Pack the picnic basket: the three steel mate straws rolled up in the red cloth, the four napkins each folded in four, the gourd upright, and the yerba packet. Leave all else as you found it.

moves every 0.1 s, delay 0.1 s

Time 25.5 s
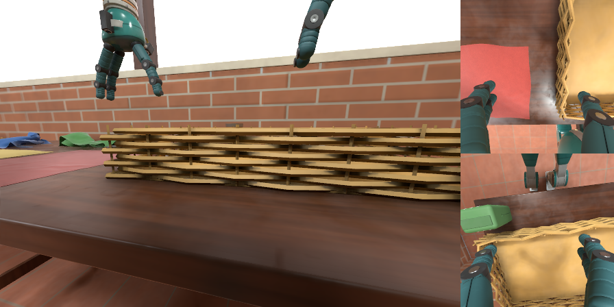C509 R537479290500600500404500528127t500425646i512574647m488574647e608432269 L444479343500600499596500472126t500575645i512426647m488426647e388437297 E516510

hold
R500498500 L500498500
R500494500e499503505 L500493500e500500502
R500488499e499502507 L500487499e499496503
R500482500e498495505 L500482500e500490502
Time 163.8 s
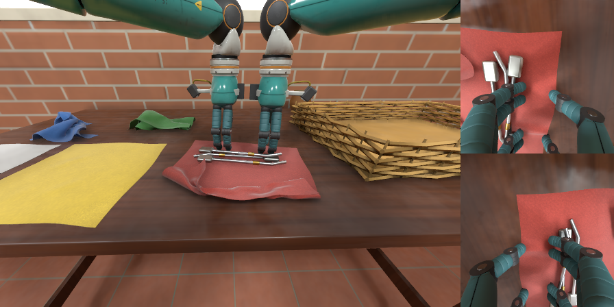C528 R522540337500600498484498401036t500473646i512526647m488526647e585473298 L497540342500600498516502599036t500527646i512474647m488474647e435471303 E500529

R500504500 L500504500
hold
R500504499
hold
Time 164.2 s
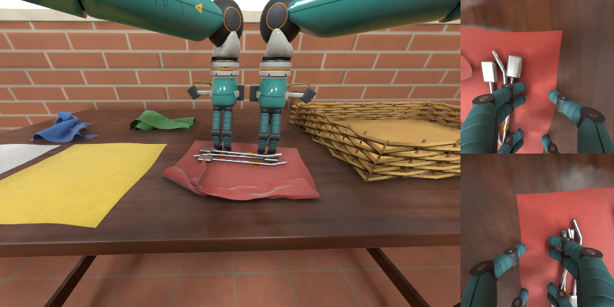C528 R522540337500600498484498401036t500473645i512525646m488526647e585473299 L497540342500600498516502599036t500527646i512474647m488474647e435471303 E500529

R500504500
hold
Rt500502500i500498500m500498500 Lt500499500i500501500m500501500
R500504499t500504499i500497499m500496499 L500504499t500495499i500505499m500505499
R500504498499500500500t500509497i500493498m500493498 Lt500490497i500508498m500508498
Rt500513496i500490497m500490497 L499503498t500487496i500511497m500511497
R500503498498500500500t500511497i500492498m500492498 L499503498498500500500t500489497i500509498m500509498
Rt500507498i500494499m500494499 L499502499t500492498i500507498m500507498
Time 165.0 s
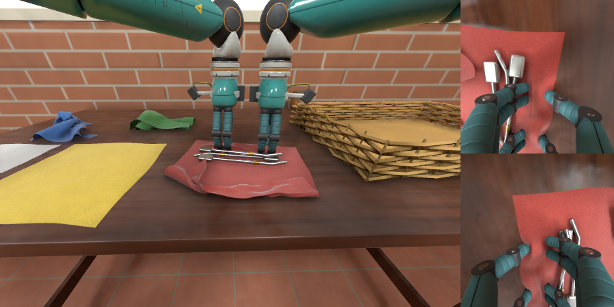C528 R522541336499600498484498401022t500481643i512519645m488519645e585474299 L497541342500600498516502599020t500518643i512481645m488481645e435471303 E500529

R500502499t500505500i500495500m500495500 L500502499t500495499i500506499m500505499
R500502499499500500500t500504500i500496500m500495500 L500502499t500496500m500504500
R500503499t500504500i500496500m500495500 L499502499499500501500t500497500i500504500m500504500
R500504499t500504500i500496500m500495500 L499503499t500497500i500504500m500504500
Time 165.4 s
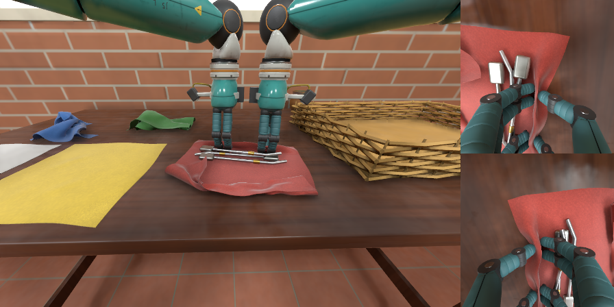C528 R522541335499600496484496401007t500489641i512512644m488513644e585474299 L497541341500600497516503599004t500510641i512489643m488489643e435471303 E500529

R500504499i500496500m500496500 Lt500497500i500504500m500504500
R500504499499500500500t500504499i500496500m500496500 L500504499499500500500t500497500
R500504499t500504499m500496500 L500504499t500497500i500503500m500503500
R500504499499500500500i500497500m500496500 L500504499499500500500t500496500i500504500m500503500
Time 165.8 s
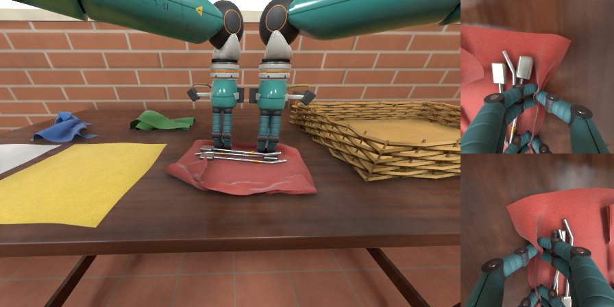C528 R521541335499600495484495401000t500493641i512508643m488508643e585474299 L497541341499600495516505599000t500506641i512492643m488492643e435472303 E500529

R500504499t500503499i500497500 L499504498t500496499m500504499
R500504498499500500500t500504499 Li500504499
Rm500496500 L499505498499500500500t500495498i500504499m500505499
Ri500497499m500496499 L499504498
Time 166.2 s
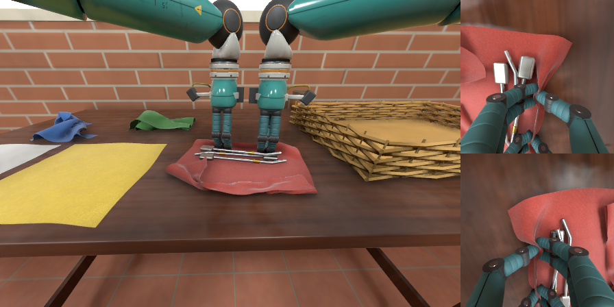C528 R521541334499600494484494401000t500493642i512506643m488507644e585474299 L496541340499600495516505599000t500506642i512494644m488492644e435472303 E500529

Rt500505498
R500504499 L500504499499500501500i500504499
Lt500494498
Lm500505498
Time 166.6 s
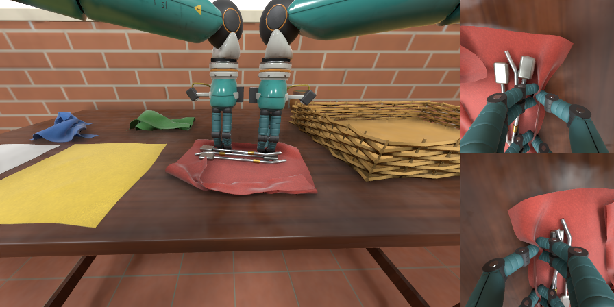C528 R521541334499600494484494401000t500493642i512506644m488506644e585474299 L496541340499600494516506599000t500506642i512494644m488493644e435472303 E500529

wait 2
R500502498 L499502499500501500500i500505498m500506498
R500499497501500499500 L499500498501501500500
R500496496502500499500 L499496496502500500500
R500492496503500499500t500506498 L499493495503500499500t500493497
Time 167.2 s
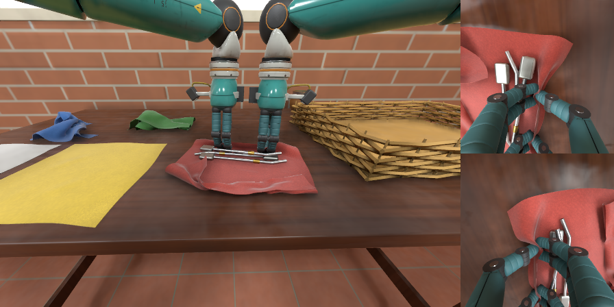C528 R521541334499600495484495401000t500493642i512506644m488506644e585474298 L496541339499600495517505598000t500506643i512494644m488493645e434471303 E500529

R500490495504500499500 L499491495504500499500
R499491494504500499500i500496499 L499492495504500499500
R499492494505500499500m500495499 L499492494505500499500
R499493494506500499500 L499493493506500499500
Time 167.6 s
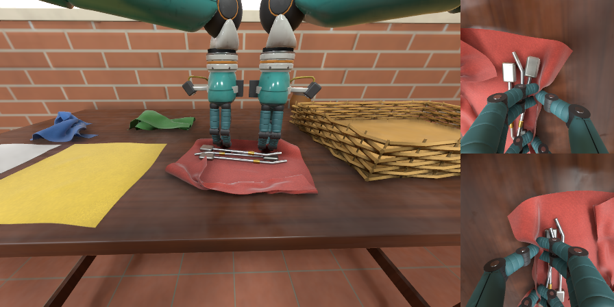C528 R521537332501600500484500401000t500494642i512506644m488507644e587472298 L496537337500600501517499599000t500506643i512494645m488493645e430469303 E500529

R499494492506500499500i500495498m500494498 L498493493506500499500
R499495491506500499500t500507497 L498494492506500499500
R499497491507500499500 L498497491507500499500
R498499490508500499500 L498499490508500499500
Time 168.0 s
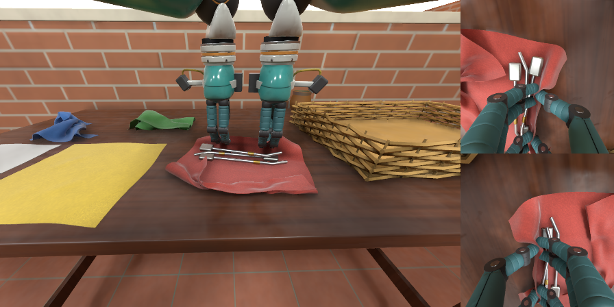C528 R520534329502599510484510402000t500494643i512506644m488507645e590470297 L496534334502599510517490598000t500506643i512494645m488493645e425467302 E500529

R498500489508500498500 L498500489508500498500
R498501489509500498500 L498501489509500498500
R498502489509500499500 L498503488509500499500
R499503489509500499500 L498503489509500499500
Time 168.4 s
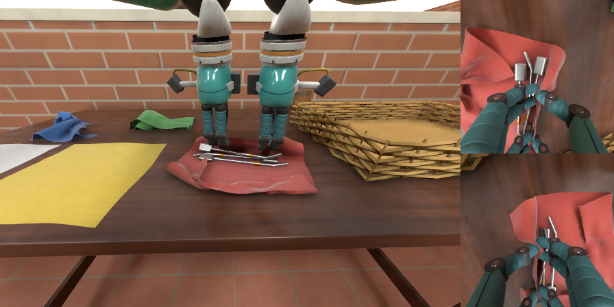C528 R520534324504597523485523404000t500494643i512506644m488507645e591469297 L495534330504597523516476596000t500506643i512494645m488493645e420466301 E500529

R499505490509500498500 L499504490509500498500
R498506492509500498500 L498506491509500498500
R498506493507500499500 L498506494507500499500
R499504495505501499500 L499504496505500499500
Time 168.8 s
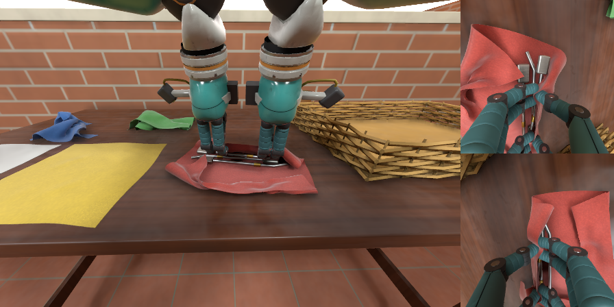C528 R519535320506593537485537408000t500494643i512506644m488507645e590471297 L494535326506593537515462591000t500506643i512494645m488493645e417468300 E500529

L500503497
R500501500
hold
hold
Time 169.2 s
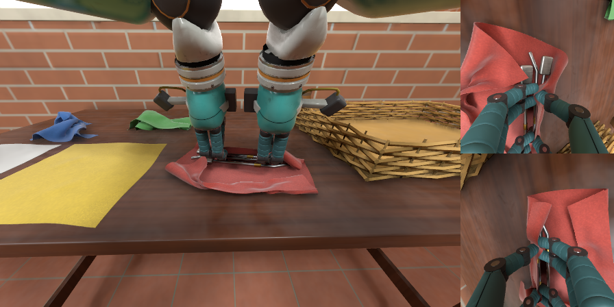C528 R519536319507591541485541410000t500494643i512506644m488507645e589472297 L494536325507591541515458590000t500506643i512494645m488493645e416469299 E500529

L500498500
R500498500 L500496500
R500497499499499500500 L500493500499500501500
R501496499 L500492499498500501500
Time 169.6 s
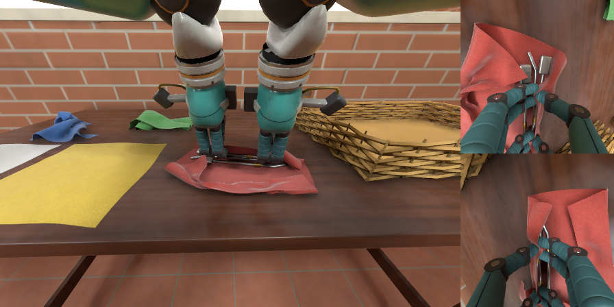C528 R519536319507591540485541410000t500494643i512506644m488507645e589472297 L494535325507591541515459590000t500506643i512494645m488493645e416468300 E500529

R500496498498500501500 L500491499498499500500
R500496497498500501500 L500491498498499500500
R500498496498500500500 L499494495498500501500e501492501
R499500495 L499498493498500501500
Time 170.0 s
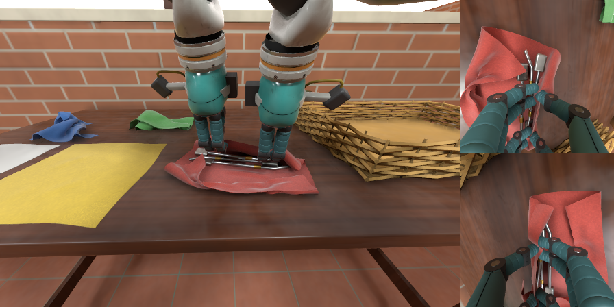C528 R519534318506592538485539409000t500494643i512506644m488507645e590471297 L494531324506592538515461591000t500506643i512494645m488493645e417466300 E500529

R499501494 L498501491
R499502494 L498500491
R500503495 L498501493
R500502497 L499501496
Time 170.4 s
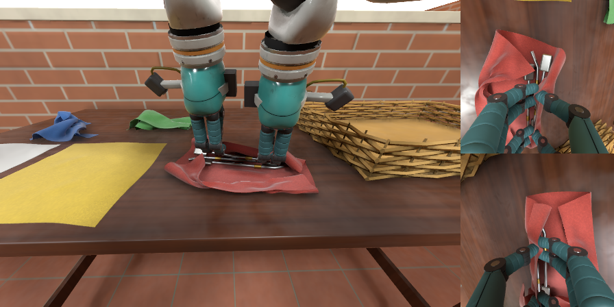C528 R518534316506593537485538409000t500494643i512506644m488507645e589471298 L493531320506593537515463592000t500506643i512494645m488493645e416464300 E500529

R500501498 L499501498
hold
hold
L500500500
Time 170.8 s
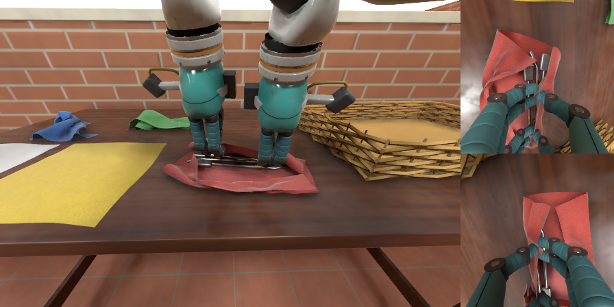C528 R518535315506593537485538409000t500494643i512506644m488507645e589471298 L493531319506593537515463592000t500506643i512494645m488493645e416465300 E500529

hold
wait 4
R500500499499500501500 L500501498499500500500
R500500498497500501500 L500501496498500500500
R500501497496500501500 L500502494497500500500
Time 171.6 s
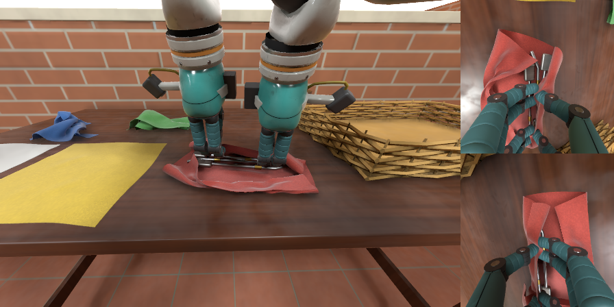C528 R518535315506593536485537408000t500494643i512506644m488507645e589472297 L493532319505593536515464592000t500506643i512494645m488493645e416465300 E500529

R499502496496500501500 L500504493496500500500
R499503495495500501500 L500506493496500500500
R499503496495500501500e500498500 L500506494496500501500
R499503497496500500500 L500507494496500501500
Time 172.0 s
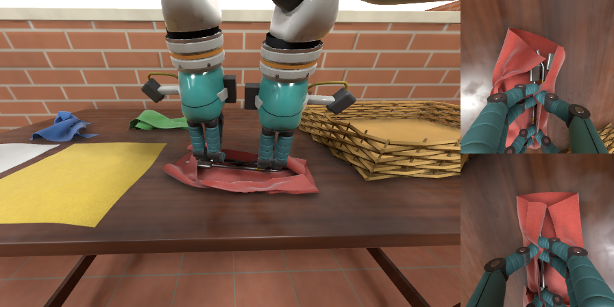C528 R518536313504595530485530406000t500494643i512506644m488507645e590472297 L493534316505595531515469594000t500506643i512494645m488493645e416466300 E500529

R500503497497500500500 L500507495496500500500
R500504497 L499506496
R500503498499500501500 L499504497498501500500
L500503498
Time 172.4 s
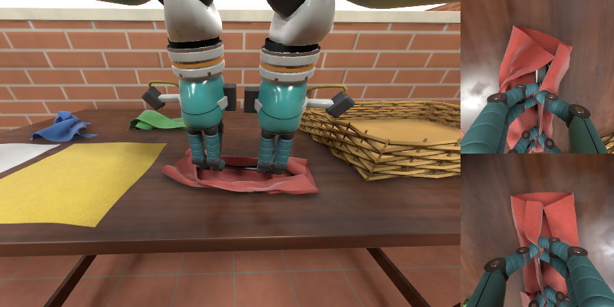C528 R518537311504596526484526405000t500494643i512506644m488507645e590472297 L493536314505596526515473595000t500506643i512494645m488493645e417468300 E500529

R500500500499500500500 L500501500
hold
hold
R500499499 L500499498
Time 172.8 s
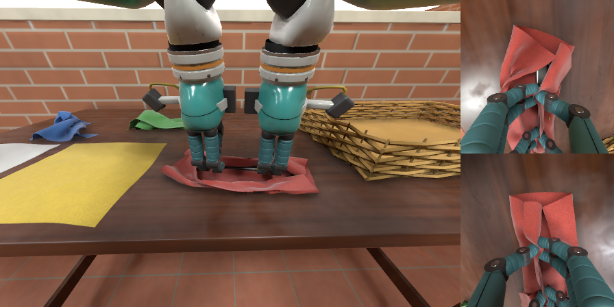C528 R518537311504597525484525404000t500494643i512506644m488507645e590472297 L493537313505597525516474595000t500506643i512494645m488493645e416468300 E500529

R500499497t500503499i500498500m500497499 L500498497t500497499i500502499m500503499
R500499498t500495501i500505501m500504500 Lt500505501i500495501m500497500
Rt500490503i500509502m500508502 Lt500510503i500491502m500492502
Rt500489503i500509502m500509502 Lt500510503i500491502m500492502
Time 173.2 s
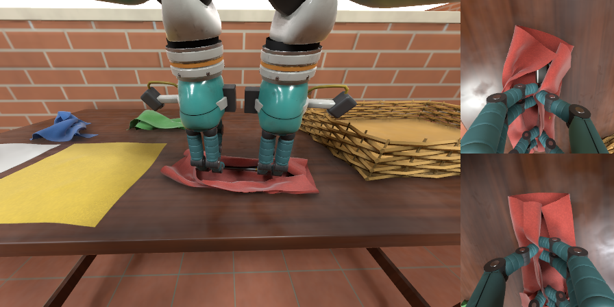C528 R518537310504597525484525404000t500492643i512508645m488508645e590472297 L493536313505597525516474595000t500508643i512492645m488492645e416468300 E500529

Rt500493502m500506501 Lm500494501
Rt500498500
Ri500501500 Lt500501500m500499500
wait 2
R500497500 L500497500499500501500
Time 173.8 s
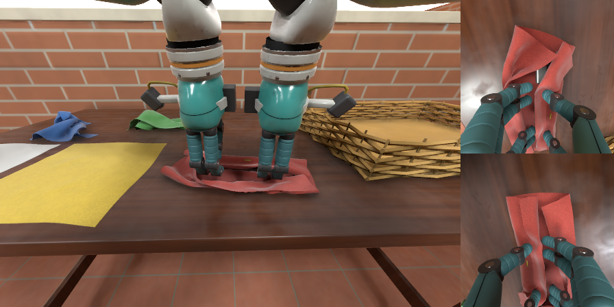C528 R518537311504597525484525404015t500484645i512516647m488516646e590472297 L493536313505597525516474595015t500517646i512485647m488484647e416468300 E500529

R500494499498500500500 L500494500498500501500
R500490499496500501500 L501490499497499501500
R500487499494500501500t500497500i500502500m500502500 L500487498495499501500t500502500i500497500m500498500
R500486496493499501500 L500486497493499502500
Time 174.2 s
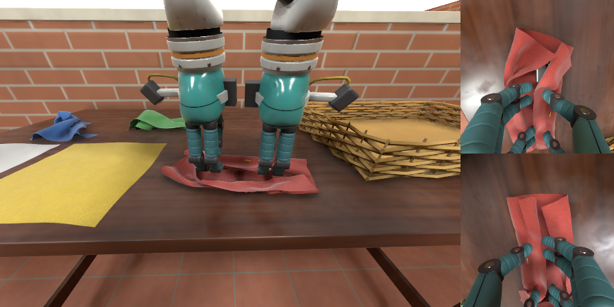C528 R518534310503597522484522404015t500484645i512516647m488516646e590471297 L493534312504597523516477596015t500517646i512485647m488484647e417466300 E500529

R501487494492497501500t500497500i500503500m500503500 L499488495491497502500t500502500m500498500
R502489491492496501500t500497500i500503500m500503500 L500490491491497501500t500503500i500497500m500497500
R502492489493497500500i500503500m500503500 L499492489493497501500i500498500
R502494487493497500500t500497500i500504500m500504500 L499494488494497501500t500504500i500496500m500496500
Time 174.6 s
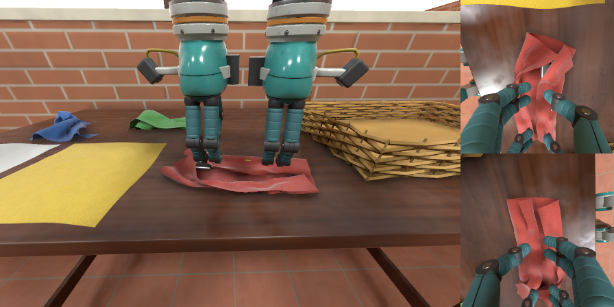C528 R518529307501599511487511401022t500480645i512518647m488519646e592468297 L493529310501599511513489599021t500519646i512482647m488482647e418463300 E500529

R503495487494497501500 L499496487494497501500t500502500i500498500m500498500e500496500
R503497489495497501500t500497500i500503500 L499498489495497501500t500503500i500497500m500497500
R502499492496498500500 L499499492496498500500
R501500495m500501500 L499500495
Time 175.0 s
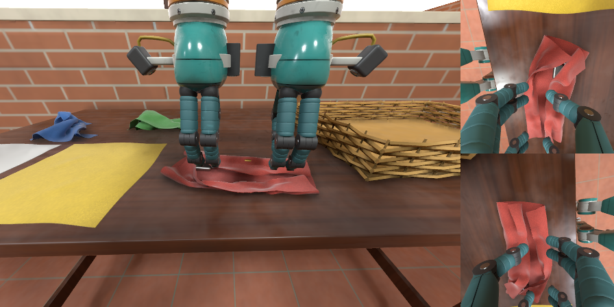C528 R519527302500600502492502400028t500477645i512522647m488522647e594467296 L492527304499600502508498600027t500523646i512478647m488479647e418462300 E500529

hold
hold
L499501501500504500500
L497501502500508500500t500499500i500501500m500501500
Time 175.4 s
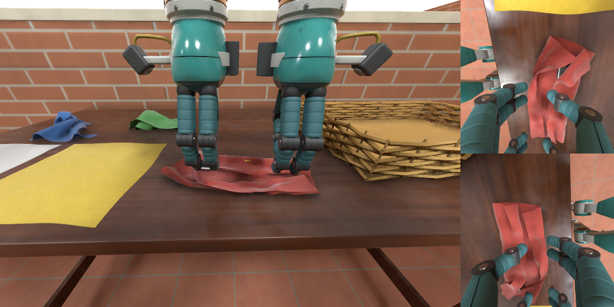C528 R519527300500600500493500400031t500476645i512523647m488523647e594467296 L492527303500600500508500600030t500524646i512477647m488477647e418463300 E500529

L495501503500513501500
L494500503500516501500
L494500503500517500500t500499500i500501500
L494501503500518500500
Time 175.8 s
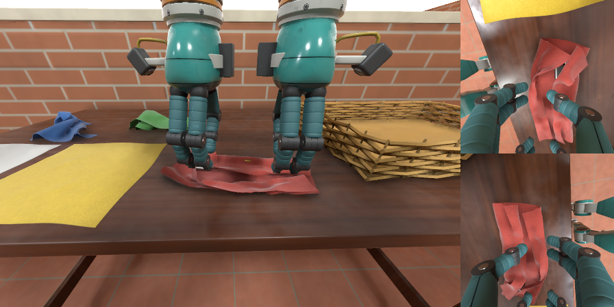C528 R519527301500600500493500400031t500476645i512523647m488523647e594467296 L490527304499600500526500597029t500523646i512478647m488478647e416463300 E500529

L494502504500519500500t500499500i500501500m500501500
L495502504500518500500
L496502503500518500500t500496499i500503499m500503499
L496502503500518500500t500499500i500501500m500501500
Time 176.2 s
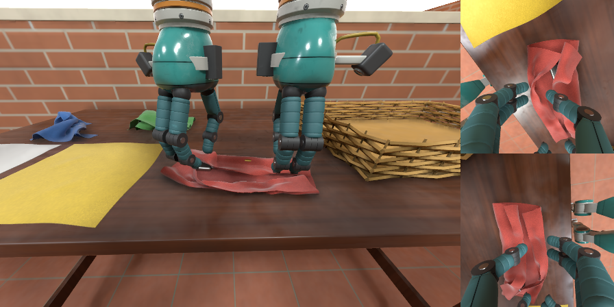C528 R519527301500600500493500400031t500476645i512523647m488523647e594467296 L488528305499600500551500586027t500522646i512479647m488479647e414463299 E500529

L495502503500518500500t500496499i500503499m500503499
L496502503500518500500t500500501i500501500m500501500
L497503502500518500500t500497500i500502500m500502500
L497504502500518500500t500501501i500500501m500500501e498498499
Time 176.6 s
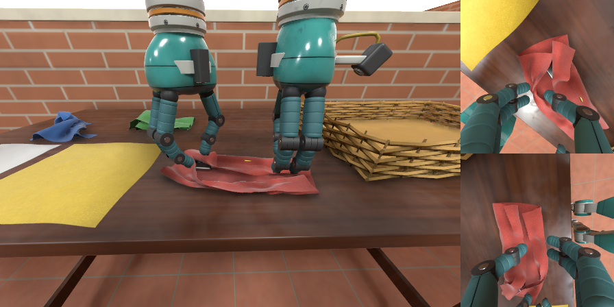C528 R519527301500600500493500400031t500476645i512523647m488523647e594467296 L486528307500600500573500568021t500519645i512481646m488481646e412463298 E500529

L497505503500518500500t500501500
L497505503500517500500
L497509502500517500500
L498511502500517500500
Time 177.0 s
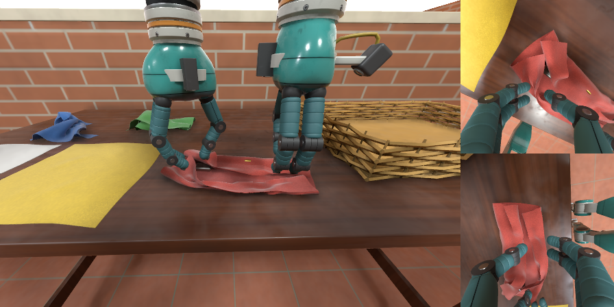C528 R519527300500600500493500400031t500476645i512523647m488523647e594467296 L484531308500600500589500546022t500520646i512481647m488481647e411464298 E500529

L499513501500513500500
L499514501500508500500
L500512501
L500508500
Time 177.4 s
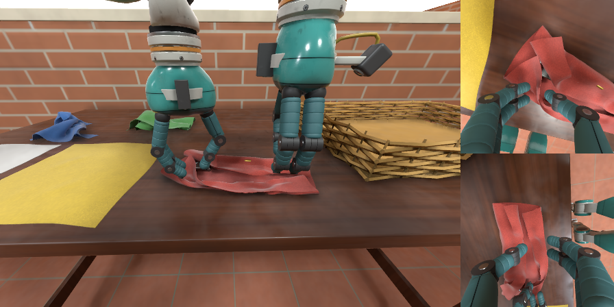C528 R519527300500600500493500400031t500476645i512523647m488523647e594467296 L484536308500600500596500528022t500520646i512481647m488481647e411467298 E500529

L500504500
hold
hold
Lt500496500i500505500m500505500
Lt500495500i500506500m500506500
